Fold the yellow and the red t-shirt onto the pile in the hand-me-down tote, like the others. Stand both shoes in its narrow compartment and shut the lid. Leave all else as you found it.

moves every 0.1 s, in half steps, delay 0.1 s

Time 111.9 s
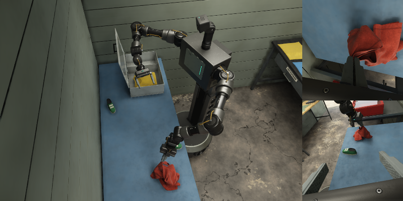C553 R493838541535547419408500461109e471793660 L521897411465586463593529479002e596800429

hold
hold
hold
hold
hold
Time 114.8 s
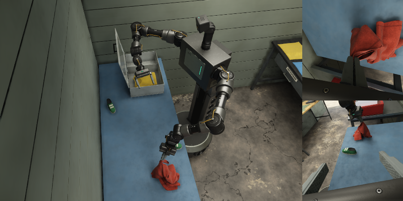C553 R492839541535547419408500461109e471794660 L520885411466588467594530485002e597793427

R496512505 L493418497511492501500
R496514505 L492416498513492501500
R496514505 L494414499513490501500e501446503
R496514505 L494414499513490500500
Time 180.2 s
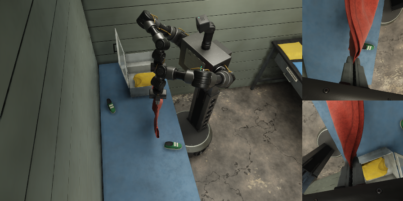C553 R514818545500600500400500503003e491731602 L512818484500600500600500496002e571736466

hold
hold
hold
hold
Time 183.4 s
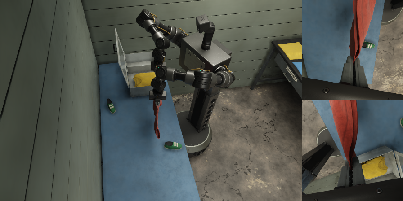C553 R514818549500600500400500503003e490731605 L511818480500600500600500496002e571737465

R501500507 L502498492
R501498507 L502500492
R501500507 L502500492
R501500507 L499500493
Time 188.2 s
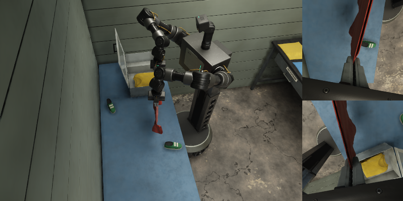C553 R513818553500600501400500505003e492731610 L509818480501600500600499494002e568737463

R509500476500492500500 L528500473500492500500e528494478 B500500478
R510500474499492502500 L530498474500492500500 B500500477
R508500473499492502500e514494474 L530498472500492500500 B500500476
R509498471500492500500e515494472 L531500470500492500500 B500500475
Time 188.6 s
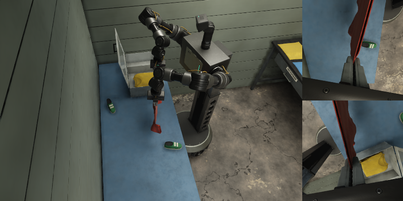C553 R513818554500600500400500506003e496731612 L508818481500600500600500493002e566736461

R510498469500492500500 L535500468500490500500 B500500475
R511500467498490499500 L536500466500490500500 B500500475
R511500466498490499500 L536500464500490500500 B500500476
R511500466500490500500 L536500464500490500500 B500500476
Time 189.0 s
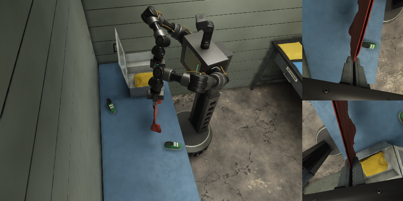C553 R513818555500600500400500507003e500731614 L507818482500600500600500492002e564736457

R509500467500490500500 L536498466498490499500 B500500477
R511500467500490500500 L536498466498492499500 B500500478
R510498469500490500500 L534500469501492498500 B500500480
R511500472500490500500 L534500469501492498500 B500500481
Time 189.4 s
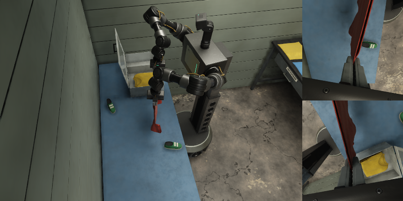C553 R513818554500600500400500506003e504731614 L508818481500600500600500492002e563737454

R509500471500492500500 L531500470500492500500e533498476 B500500483
R508500473500494500500 L528498473500492500500 B500500486
R508498477499494502500 L526500477500492500500 B500500488
R507500481499494502500 L523500480500494500500 B500500490
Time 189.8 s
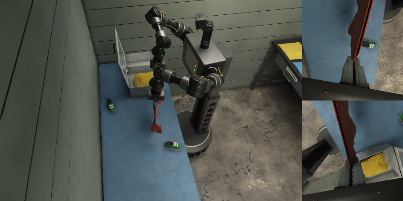C553 R513818553500600501400500505003e507731613 L509818480500600500600500494002e563737451

R506500483498494499500 L519500482500496500500 B500500493
R504500486 L515498487500496500500
R503498488500496500500 L512500488
R504498491 L509500491500498500500
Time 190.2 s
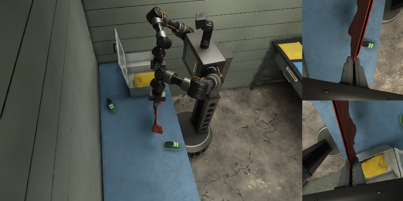C553 R514818552500600500400500504003e508731612 L511818478500600500600500496002e565738449

R503500495 L508500493
R502500496 L506498496500498500500
R500500500
hold
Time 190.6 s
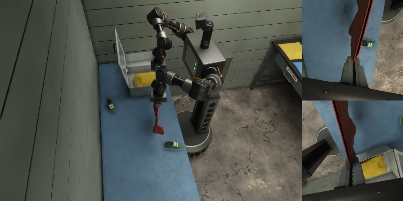C553 R514818550500600500400500503003e509731611 L512818477500600500600500497002e566738448

L499500502
hold
hold
hold
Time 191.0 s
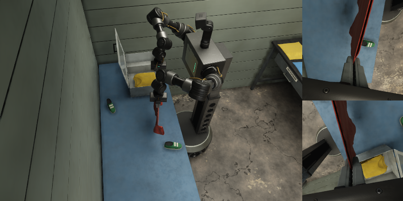C553 R514818550500600500400500503003e509731611 L512818477500600500600500497002e566738448

hold
hold
hold
hold
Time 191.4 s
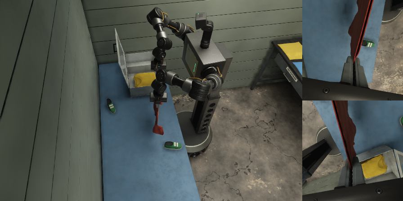C553 R514818550500600500400500503003e509731611 L512818477500600500600500497002e566738448

R500498500
Re504502502 L500498500e503504503
Re507506503 Le505506504
Re511510505 Le506510507
Re513510506 Le507512508
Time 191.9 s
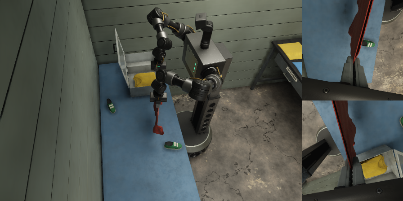C553 R514818550500600500400500502003e510732612 L512818477500600500600500497002e567739448

Re515514507 L502498501e508514510
Re516516508 Le508516510
Re518518508 Le509518513
Re519520507 Le509520515
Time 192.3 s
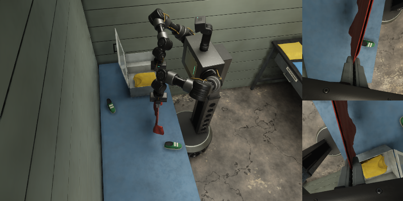C553 R514818550500600500400500502003e513735613 L512818477500600500600500497002e568743450

Re522520506 Le508522517
R502498501e523522506 Le507520519
Re524522505 Le507522519
Re524522505 Le508522521
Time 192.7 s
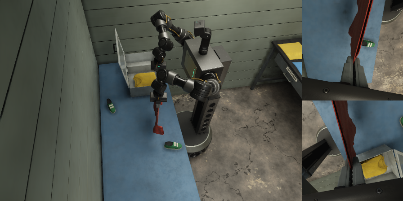C553 R514818550500600500400500503003e517740614 L512818477500600500600500497002e570747454

Re527522504 Le507520523
Re528524502 Le510518527
Re529524500 Le510514531
Re529524498 Le511512534
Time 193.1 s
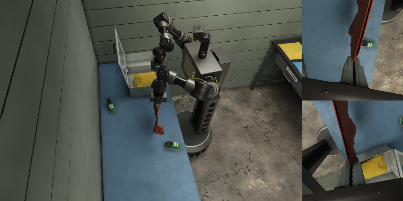C553 R514818550500600500400500503003e523744615 L512818477500600500600500497002e572750458

Re529524498 Le509514533
Re528520497 Le508512530
Re523516497 Le506510525
R500502500e517514497 L500502500e503508521
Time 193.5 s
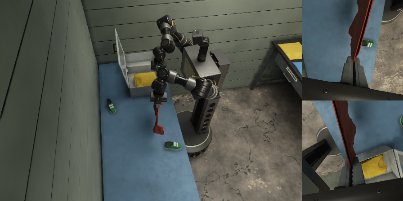C553 R514818550500600500400500502003e528748614 L512818477500600500600500497002e574753464

Re512512499 Le504506515
hold
hold
hold
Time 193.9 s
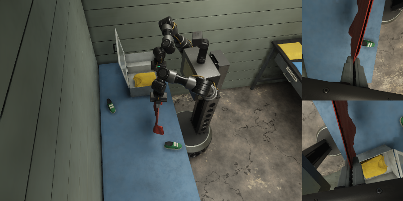C553 R514818550500600500400500503003e530750614 L512818477500600500600500497002e574754466

hold
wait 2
R504500502 L502500501
R510500502500502500500e509498504 L504500502501502498500e506494511
R516500503499504497500e511494510 L506500501499504497500e508490517
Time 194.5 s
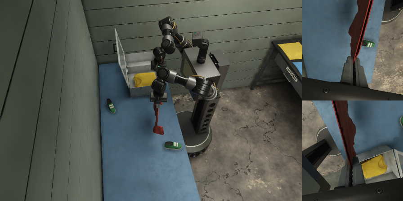C553 R515818550500600500400500503003e530750614 L512818477500600500600500497002e575753467

R524500505499504497500e508494512 L510500502499504497500e508490517
R533498504500504496500e499496513 L514500504499504497500e508490512
R540500503498506495500e492500512 L516500503500506496500e509488513
R543502502499508493500 L520500500499508493500e509488515
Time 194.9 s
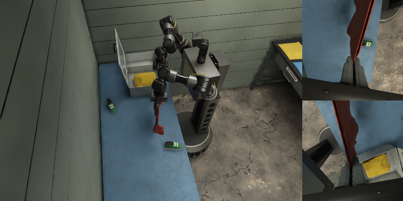C553 R520818551502600500400502506003e530749616 L514818477502600500600498494002e577751470

R547502504499508493500 L520502500499508493500e509488515
R547502504499508493500 L521502503499508493500
R545502503499508493500 L522502504499508493500
R544502500499508493500 L524502505499508493500
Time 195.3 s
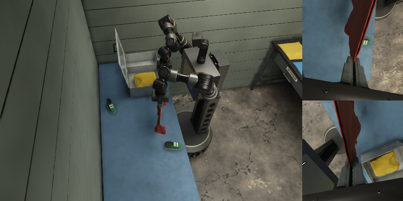C553 R529819551506600499401506511003e528750619 L518819478507600499599493489002e578749472

R542502500499508493500 L523504502498508495500
R543504498499508493500 L524504500498508495500
R542504500499508493500 L524504500499508493500
R540504499499508493500 L525504503499508493500
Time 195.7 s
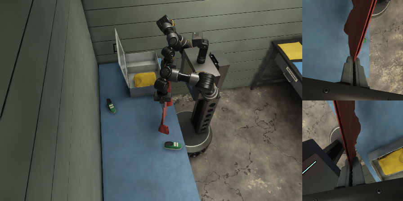C553 R537819551511599498402511517003e525752619 L523819478511599497598489484002e580748472

R540504499499508493500 L525504503499508493500
R540506499499508493500 L527504504501508494500
R538506498499506493500 L528506502501508494500
R537508497499506493500 L528508502499506493500
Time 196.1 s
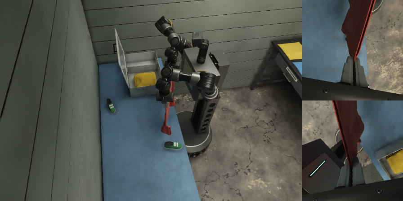C553 R545820551515599496404515522003e522754618 L528820478515599497596485478002e582748471

R537510495499504493500 L529510500499504493500
R536516494499502493500 L529514498499502493500
R534522494499500493500 L531520495498502495500
R532526493499500493500 L533526491498500495500
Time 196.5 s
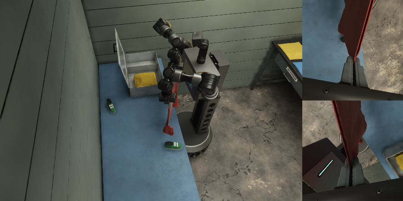C553 R552823550519598495405520524003e518758615 L534823478519598495595480476002e584749469

R530526492498500495500 L531528490498500495500e513508482
R523524493498500495500 L526524492500500496500
R520520496 L520520494500500496500
R512514497499500497500 L515514496
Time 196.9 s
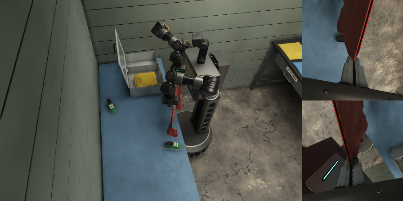C553 R558828548523597494406523524003e515762612 L540828476522597495594477476002e586750465

R508508497 L510510498499500497500
R503504499 L505504498
R502502501
hold
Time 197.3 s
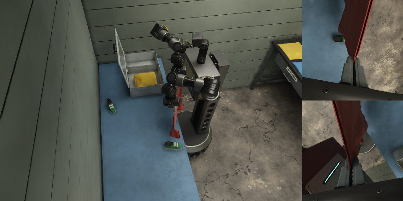C553 R559830547523597494406524524003e514763611 L541830476523597494594476477002e587751464

hold
hold
hold
hold
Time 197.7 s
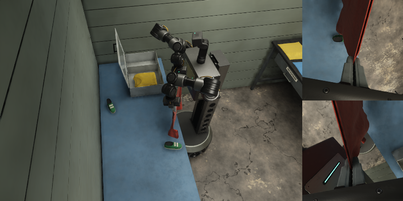C553 R559830548523597494406524524003e514763611 L541830476523597494594476477002e587751464

hold
hold
hold
hold
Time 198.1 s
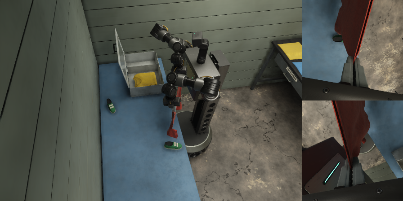C553 R559830548523597494406524524003e514763611 L541830476523597494594476477002e587751464

hold
hold
hold
hold
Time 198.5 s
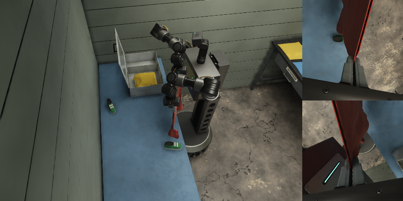C553 R559830548523597494406524524003e514763611 L541830476523597494594476477002e587751464

R495504502 L497504503
R490508502 L492508503
R482516505502500501500 L482516505
R475522506504500502500 L473522505501500503500
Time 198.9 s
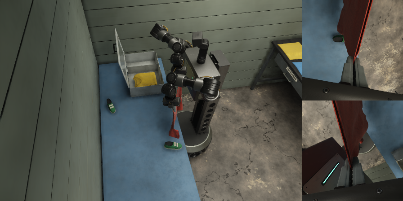C553 R558831548523597494406524524003e513764611 L540831476523597494594476477002e585752464

R467532509505500504500 L465532508502500505500
R460538510505500504500 L461538508502500505500
R456542510505498504500 L456544510502500505500
R453546511505498504500 L453546511501502507500
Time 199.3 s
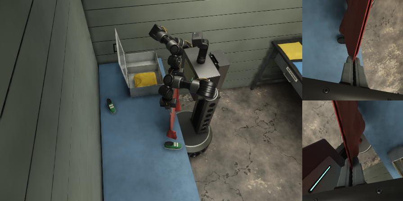C553 R551837550521598497405521524003e510767612 L534837478521598495595478476002e578756462

R450548512504500506500 L450548512501500507500
R450546512504500506500 L450546512501500507500
R450546512504500506500 L452546513501500507500e451532491
R452546513504500506500 L452546513501500507500e452536489
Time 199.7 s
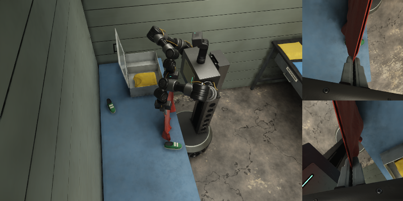C553 R541847552518598500404517524003e507771612 L524847480517598496596483476002e569761460

R450548512504500506500 L450548512501500507500
R450546512506500505500 L450546512502500505500
R450546512506500505500 L450546512501502507500
R452546513504500506500 L450546512501502507500e457540498
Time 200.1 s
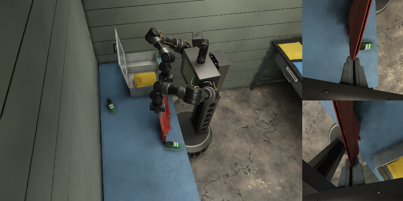C553 R532856554514599504404513524003e503775611 L514856483513599497596486476002e559768460

R452546513504500506500 L453548511501500507500e458548491
R450548512504500506500 L453548511502500505500
R450548512506500505500 L450548512501500507500
R450548512505498504500 L450546512501500507500
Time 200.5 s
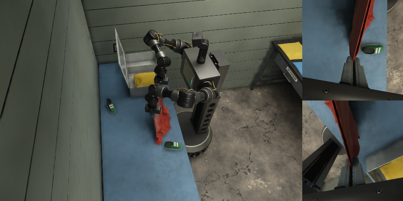C553 R522866557511599507403509525003e500780611 L504866485509600498597491476002e550776461

R452546513504498506500 L450544512501500507500
R450546512504500506500e492518494 L452546513501500507500e462548500
R452546513506500507500e493518492 L450546512501500507500
R451544510506500507500 L451548510501500507500
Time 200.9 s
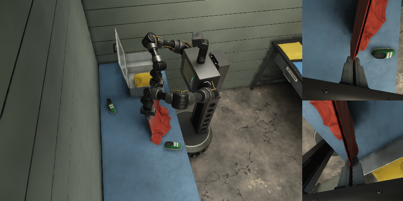C553 R512875560508599510403505524003e498784610 L494875488505600498597495476002e542785462

R451546510504500506500 L451546510501500507500
R450546512504500506500 L452546513503502508500
R451548515506498507500 L452546513502500510500
R452548513505498509500 L452548513502500510500
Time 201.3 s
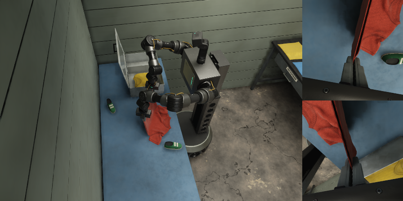C553 R502884562504599513403501524003e495790608 L485884490501600500597499475002e536792465

R453548511506498511500 L453550511501500512500
R453548511506498511500 L451548510503500512500
R453548511507498510500 L450548512503500512500
R453548511505498509500 L452548513504500511500
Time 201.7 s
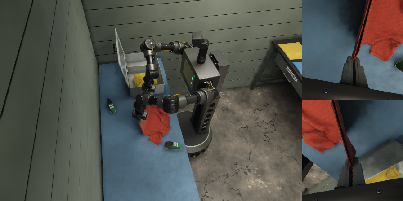C553 R493894564497598518403493522003e494797606 L475894492494600502597506476002e531801468

R453548511505498509500e497528483 L452548513501500512500e479554508
R452548513504498511500 L453548511501500512500
R450548512506498511500 L453550511501500512500
R453550511506498511500 L451548510503500512500
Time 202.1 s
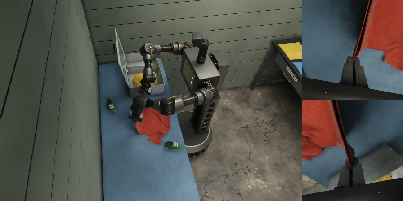C553 R483904567491597521403487521003e493803603 L465904495487599503596513476002e526811471

R453548511507498510500 L453548511503500512500
R453548511505498509500 L453548511504500511500
R450546512505498509500 L453548511502500510500
R451548510504498511500e493554490 L450548512501500512500
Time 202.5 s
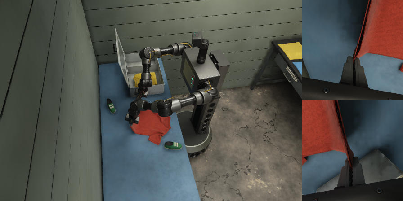C553 R474914569485596525404480519003e492811600 L456914497480598505595520476002e522820475

R453548511506498511500e495554491 L452548513501500512500
R452550513506498511500 L452548513503500512500
R453548511506496511500 L453548511503500512500
R453548511505498509500e499556493 L451548510503500512500
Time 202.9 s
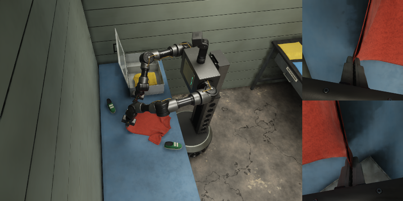C553 R464923571478593528405473517003e492822597 L446923500474596507593527477002e519831482

R456544510505498509500e501558494 L453544511501500512500
R457542511505498509500e502560496 L457542511502500510500
R465536508505498509500e504554495 L465536508500500509500
R472528507503498508500 L472528507501500507500
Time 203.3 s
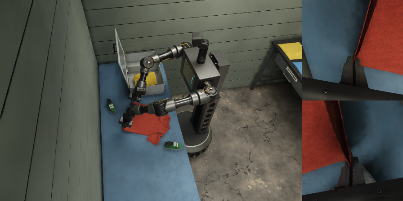C553 R455932573473591531407467514003e492833596 L437932502467594509591534477002e518841491

R480520504 L479520503501500507500
R486512502 L488514503
R492506503501500503500 L493506501
hold
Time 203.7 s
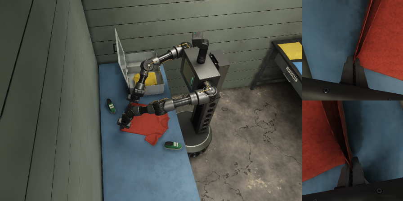C553 R451936574470590532407465513003e493837595 L434936503464593509590537477002e517846495

hold
R500498500
hold
hold
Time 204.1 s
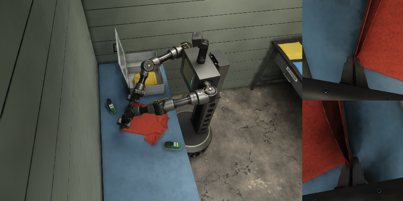C553 R451936574469590532408464513003e493837595 L434936503464593509590537477002e517846495

hold
L497500501
hold
hold
hold
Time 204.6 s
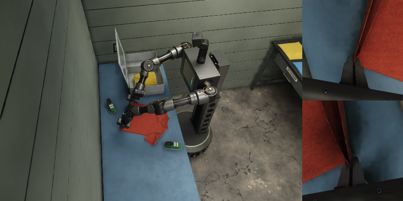C553 R451936574469590532408464513003e493837595 L433936503464593509590537477002e517847496

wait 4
R500498500500500500512 L500498500500500500513
R500498500500500500527 L500498500500500500528
R500496500 L500496500
L500496500
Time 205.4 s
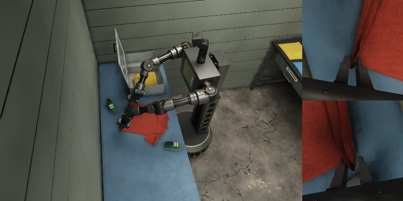C553 R451936574469590532408464513030e493837595 L433936503464593509590537477029e517847496

R500496500 L500496500
L499496502
hold
R502498501
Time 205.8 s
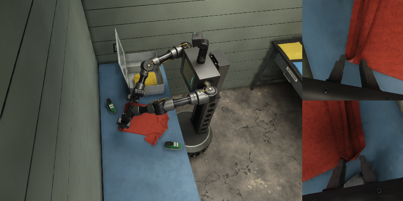C553 R451935574469590532408464513030e493836595 L433935503464593509590537477030e517846496

hold
hold
R500500500
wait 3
R501490498500500500504 L503490499500500500503
R504476495500500500513 L504476500500500500513
